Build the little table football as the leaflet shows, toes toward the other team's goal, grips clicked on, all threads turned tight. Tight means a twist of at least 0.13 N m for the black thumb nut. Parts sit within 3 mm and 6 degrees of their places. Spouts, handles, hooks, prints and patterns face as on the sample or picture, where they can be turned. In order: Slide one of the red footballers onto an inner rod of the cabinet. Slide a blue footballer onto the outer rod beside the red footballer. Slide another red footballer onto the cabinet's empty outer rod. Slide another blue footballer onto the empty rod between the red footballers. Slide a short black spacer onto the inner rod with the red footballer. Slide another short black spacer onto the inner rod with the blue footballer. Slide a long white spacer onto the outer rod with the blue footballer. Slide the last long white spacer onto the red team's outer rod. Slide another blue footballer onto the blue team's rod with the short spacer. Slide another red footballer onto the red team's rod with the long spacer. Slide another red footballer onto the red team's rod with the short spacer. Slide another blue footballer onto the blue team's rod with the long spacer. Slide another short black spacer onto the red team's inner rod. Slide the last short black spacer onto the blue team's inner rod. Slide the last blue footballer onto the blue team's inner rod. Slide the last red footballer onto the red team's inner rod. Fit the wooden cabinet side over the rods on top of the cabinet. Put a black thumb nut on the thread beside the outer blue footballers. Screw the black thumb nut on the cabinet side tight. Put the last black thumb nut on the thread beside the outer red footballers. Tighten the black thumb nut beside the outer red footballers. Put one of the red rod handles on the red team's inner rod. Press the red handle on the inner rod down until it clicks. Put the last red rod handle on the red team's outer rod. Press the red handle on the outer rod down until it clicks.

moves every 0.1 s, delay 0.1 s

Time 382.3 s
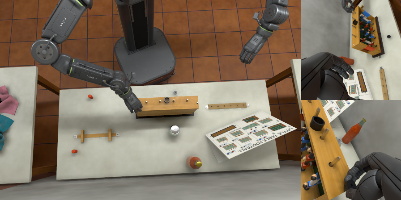C577 R480771304501600500563500422010t504531602i519550603m506556606r489551602l476552592e399695340 L608739356521594473578500563050t513492605i518429605m503429605r489429602l477427592e616677451

R499500500500500500500
hold
Rm506484492
hold
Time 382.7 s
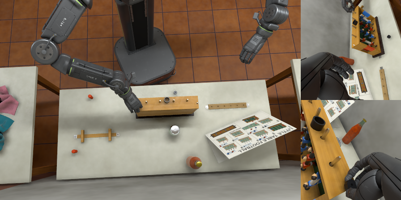C577 R480771304501600500563500422009t505531602i518551603m499554606r489550602l476552592e399695340 L608739356521594473578500563050t513492605i518429605m503429605r489429602l477427592e616677451

R499500500500500500500t521537474m505482491
Rm502479490
hold
hold
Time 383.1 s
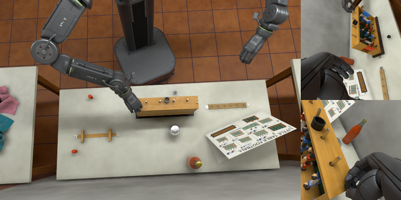C577 R480771304501600500563500423010t505531602i518551603m504556606r489551602l476552592e398695341 L608739356521594473578500563050t513492605i518429605m503429605r489429602l477427592e616677451

R499500501500500500500m499477488
hold
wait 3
Rt512522491i499492497m499488495
Rt500499500i500499500m500499500
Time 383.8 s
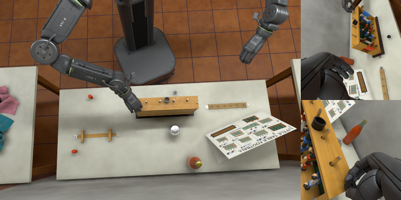C577 R480771304501600500564499423010t505531602i518551603m504556606r489551602l476552592e398695341 L608739355521594473578500563050t513492605i518429605m503429605r489429602l477427592e616677451

Ri500501500m501501500r500501500l500501500
R499500500t501499500i500502500m501501500r500502500l500502500
Rt502499500i500503500m501502500r500503500l500503500
Rt502498500i500504501m500502500r500504500l500504500
Rt505490501i500511502m500505499r500508500l500509500
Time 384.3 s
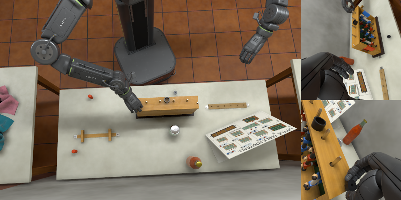C577 R480771305501600500564500423015t504528603i519552603m504559607r489553602l476555592e398695341 L608739356521594473578500563050t513492605i518429605m503429605r489429602l477427592e616677451

Rt506490501i499513502m499504499l500507500
Rt506493501m499501499
Ri499502501m499498500l501501500
Rt502500501i499497500m500497500
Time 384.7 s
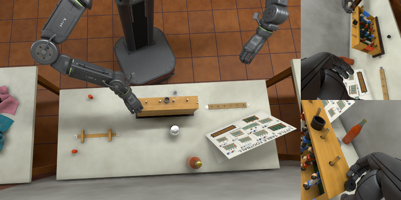C577 R480771304501600500564500423032t510519604i518565605m504563606r489560602l476562592e398695341 L608739355521594473578500563050t513492605i518429605m503429605r489429602l477427592e616677451

Ri500495500
Rt501500501i500496500
Rt501500500
hold
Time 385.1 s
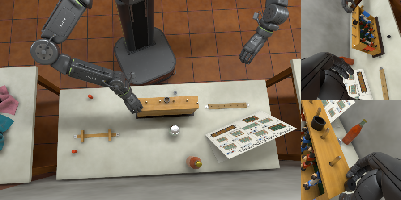C577 R480771304501600500564500423029t512519605i518561605m504560606r489561602l477562592e398695341 L608739355521594473578500563050t513492605i518429605m503429605r489429602l477427592e616677451

hold
R500491499500502501500t500495500i500505500m500505500r500505500l500505500 L495505504501498501500t500499500i500501500m500501500r500501500l500501500
R500483498t500489500i500510500m500511500r500510500l500511500 L490512506503497503500
R500472498 L482523511504495504500
R499467499499499500500i500506500 L477530514504494504500
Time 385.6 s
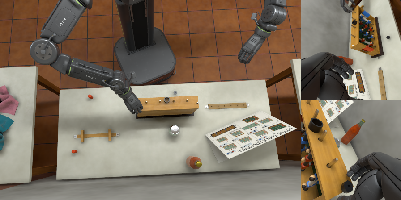C577 R480767304500600500562500422045t512511604i518568606m504569606r489569602l477572592e398693340 L606742357520595476576501565049t513491605i518430605m503430605r489430602l477428592e616677451

R500472500497492501500 L473536517504493504500
R500481500496485502500r500501500 L473537518504493503500
R499490499495479503500 L476532516503494503500
R498494498495477503500 L482524512502496502500
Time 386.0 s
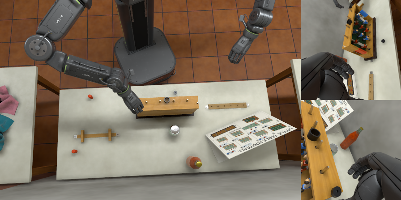C577 R480759303498600496572499431050t512508604i518570606m504571606r489571602l477573592e396689341 L597754363518597482571500571048t513491605i518430605m503430605r489430602l477428592e616680452

R496494497494476503500 L489513507501497501500
R495493497494477503500
R493492496494477503500 L498501502
R491491494494477502500e497487501
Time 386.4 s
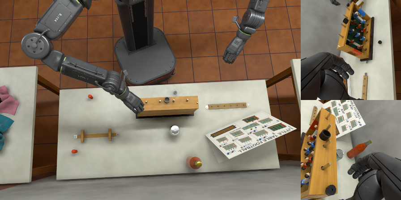C577 R479757302497599489588498453050t512508604i518570606m504571606r489571602l477573592e394687342 L595758364517597484569500573048t513491605i518430605m503430605r489430602l477428592e616681452

R490489493494476502500
R488487493494476502500
R486485492494476502500
R485483491494476502500
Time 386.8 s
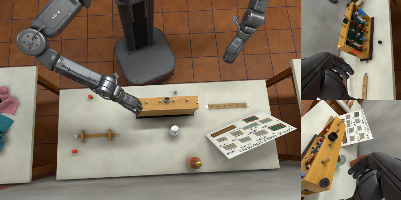C577 R476754299498598483597498475050t512508604i518570606m504571606r489571602l477573592e393683343 L595758364517597484569500573048t513491605i518430605m503430605r489430602l477428592e616680452

R483480490493476501500
R482479490493476501500
R480477490493476500500
R480476490494476500500
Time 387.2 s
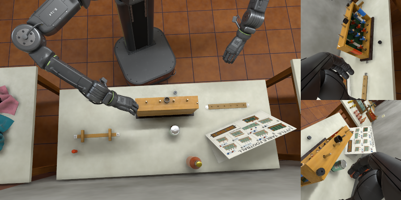C577 R470748296502597475600498502050t512508604i518570606m504571606r489571602l477573592e390681345 L595758364517597484569500573048t513491605i518430605m503430605r489430602l477428592e616680452

R479475489494476500500
R480476490494477500500
R484480492494480500500
R489486495495485500500
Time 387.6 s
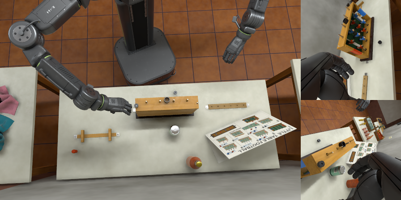C577 R464740292509595470596499528050t512508604i518570606m504571606r489571602l477573592e388680347 L595758364517597484569500573048t513491605i518430605m503430605r489430602l477428592e616680452

R494492497497491500500
hold
hold
hold
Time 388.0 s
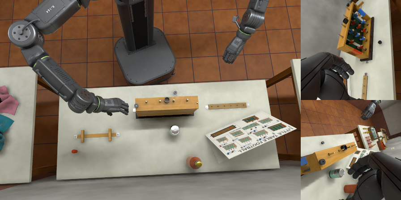C577 R462737290513594468592500538050t512508604i518570606m504571606r489571602l477573592e388680347 L595758364517597484569500573048t513491605i518430605m503430605r489430602l477428592e616680451

hold
B502497500
B506489500
B513477499
B520465499
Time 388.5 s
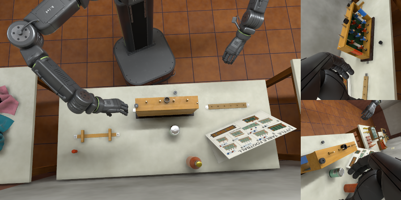C577 R460737287512594468592501538050t512508604i518571606m504571606r489571602l477573592e385680343 L593758361517597483569501573048t513491605i518430605m503430605r489430602l477428592e613680447

B526455499
B529448499
B531445499
B532445499
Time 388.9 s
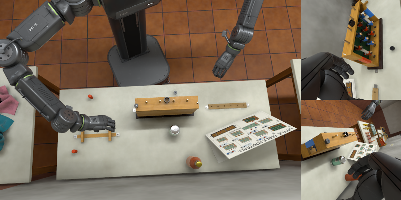C577 R446738270513594468593500538050t512508604i518570606m504571606r489571602l477573592e375680330 L579758343517597484569500572048t513491605i518430605m503430605r489430602l477428592e603680433

B531447499
B527452498
B522461498
B516472499
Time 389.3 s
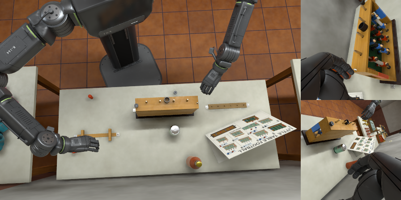C577 R429738248513594468593500537050t512508604i518570606m504571606r489571602l477573592e356680307 L563758321517597484569500572048t513491605i518430605m503430605r489430602l477428592e585680409

B509484500
R503497505
hold
hold
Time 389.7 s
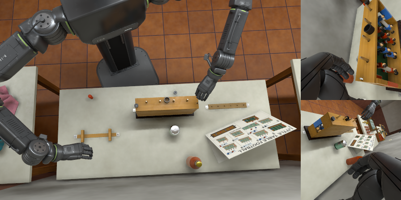C577 R427738245513594468593500537050t512508604i518570606m504571606r489571602l477573592e353680303 L560758318517597484569500572048t513491605i518430605m503430605r489430602l477428592e582680406

hold
hold
hold
hold
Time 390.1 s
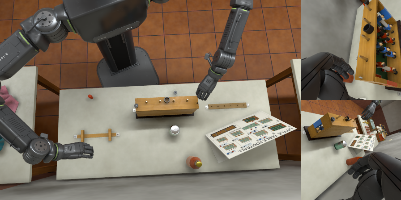C577 R427738245513594468593500537050t512508604i518570606m504571606r489571602l477573592e354680303 L561758318517597484569500572048t513491605i518430605m503430605r489430602l477428592e583680405

hold
hold
hold
hold
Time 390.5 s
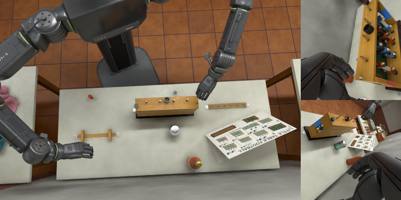C577 R427737246512594468593500537050t512508604i518570606m504571606r489571602l477573592e354680303 L561758318517597483569500572048t513491605i518430605m503430605r489430602l477428592e583680406

L494506508501500500500
L489514517502500500500
L482524529503499500500
L476532537504499500500
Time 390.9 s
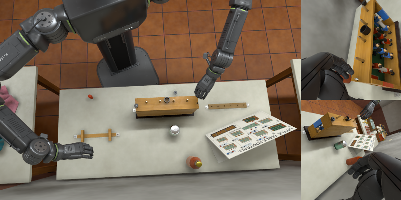C577 R427738246513594468593500537050t512508604i518570606m504571606r489571602l477573592e354680303 L558762322517597485569499572048t513491605i518430605m503430605r489430602l477428592e582681407

L472537542505499501500
L470540543505499502500
L470541542505499503500
L470542541504498503500
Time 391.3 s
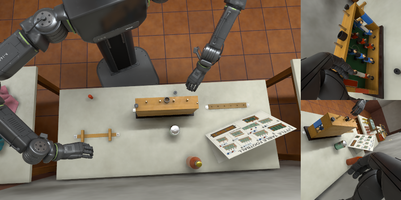C577 R427737246513594468593500537050t512508604i518570606m504571606r489571602l477573592e354680303 L550773334516598490568496573048t513491605i518430605m503430605r489430602l477428592e582684410

L469543539504497503500
L469544537504495504500
L469546533505494505500
L469548527505492506500
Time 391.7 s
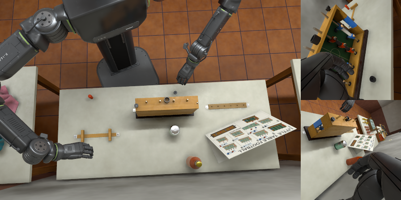C577 R427737246513594468593500537050t512508604i518570606m504571606r489571602l477573592e354680303 L539789348512599497565495576048t513491605i518430605m503430605r489430602l477428592e580693410

L472548510505489507500
L479545491504486508500
L491533468502485507500
L502520454500486506500
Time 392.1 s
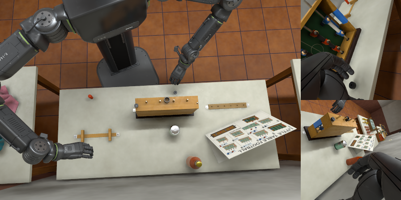C577 R427737246513594468593500537050t512508604i518570606m504571606r489571602l477573592e354680303 L531803350505600502556495583048t513491605i518430605m503430605r489430602l477428592e578703408

L507511454498489503500
L509507463497492502500
L506504479
L503502491
